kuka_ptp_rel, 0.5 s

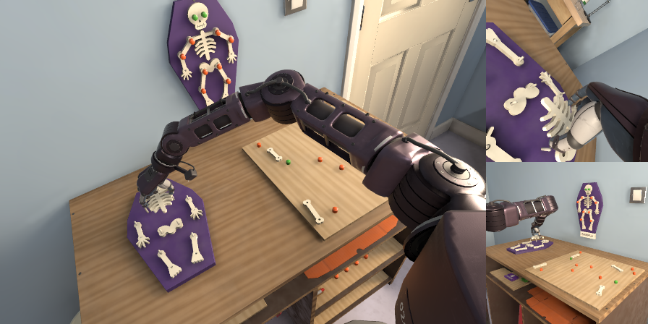R joints 103 53 -122 70 113 -34 -32, 624 -329 77, 13 -18 -98, 81 58 0, 39, tips 12 5 104, 13 76 105, 5 37 57, -9 34 50, -18 34 46. Torso joints 605. Base. Camera 276 114 640, 16 -70 -69, -99 -10 -13

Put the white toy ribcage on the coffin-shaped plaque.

PTP_REL {A1 -0.16, A2 -0.43, A3 0.01, A4 -0.39, A5 0.06, A6 -0.06, A7 0.07}
GRIP(24.4)
SET_base({forward 6.1, left 5.2, turn_left 0.04})
